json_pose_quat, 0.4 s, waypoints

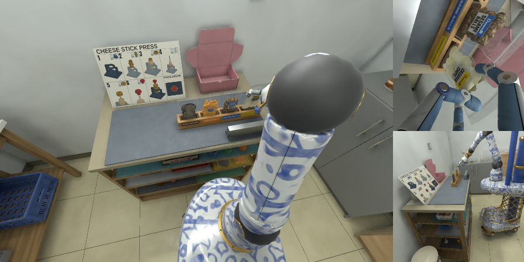R 550 -109 950, 65 18 -74, 72 20 67, 62, tips 0 29 102, 39 22 147, -38 22 147. Base. Camera 12 154 1437, 58 2 -82, 4 -100 0
{"arm": {"position": [0.550, -0.109, 0.950], "rotation": [0.218, 0.565, 0.743, 0.285], "gripper": 0.062, "thumb": [0.000, 0.029, 0.102], "index": [0.039, 0.022, 0.147], "middle": [-0.038, 0.022, 0.147]}, "base": [0.000, 0.000, 0.000]}

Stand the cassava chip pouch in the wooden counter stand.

{"arm": {"position": [0.550, -0.111, 0.934], "rotation": [0.222, 0.566, 0.742, 0.283], "gripper": 0.060, "index": [0.038, 0.021, 0.147], "middle": [-0.037, 0.022, 0.147]}}
